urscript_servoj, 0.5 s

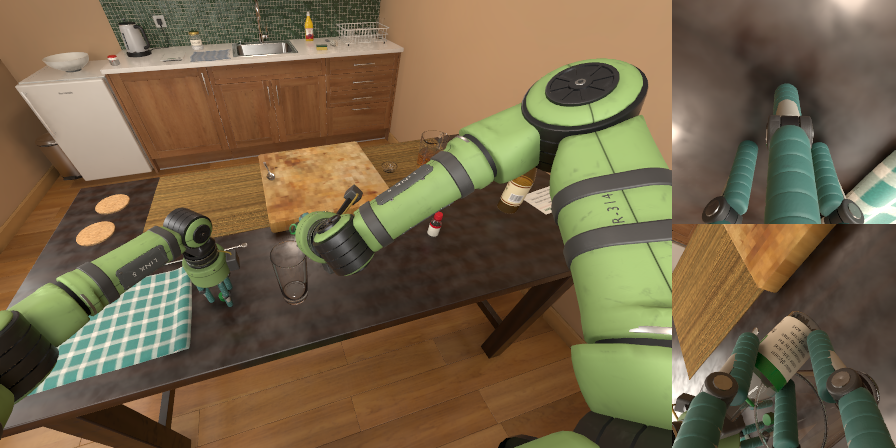R joints 113 28 -128 126 34 -66 -44, 538 -78 194, 78 9 -62, -12 -95 -30, 36. L joints 69 24 -82 67 -108 82 104, 558 140 12, 0 0 -100, -87 49 0, 43. Torso joints 833. Camera 129 -22 606, 69 -20 -69, -27 -96 0
servoj([1.9784, 0.4885, -2.2266, 2.1963, 0.5929, -1.1474, -0.7724]) # right
rq_move(165) # right
servoj([1.1978, 0.4103, -1.4287, 1.1659, -1.8821, 1.4277, 1.8164]) # left
rq_move(149) # left
set_torso([0.833])

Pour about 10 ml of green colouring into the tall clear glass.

servoj([1.9676, 0.4834, -2.2386, 2.1749, 0.5730, -1.1319, -1.0003]) # right
rq_move(176) # right
servoj([1.2760, 0.5034, -1.3913, 1.3740, -1.8544, 1.5219, 1.9136]) # left
rq_move(129) # left
set_torso([0.834])
